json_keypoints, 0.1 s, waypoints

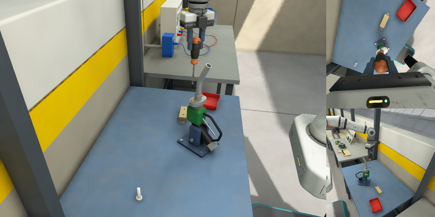R 570 -90 424, 0 0 -100, -81 -59 0, 33. Base. Camera 448 816 744, 22 -81 -55, -97 -26 0
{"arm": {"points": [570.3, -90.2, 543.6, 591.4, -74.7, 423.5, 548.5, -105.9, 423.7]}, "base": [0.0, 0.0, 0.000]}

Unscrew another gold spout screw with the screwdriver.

{"arm": {"points": [565.1, -93.4, 544.0, 585.3, -86.3, 423.9, 544.3, -100.6, 424.0]}, "base": [-0.1, 0.0, 0.000]}
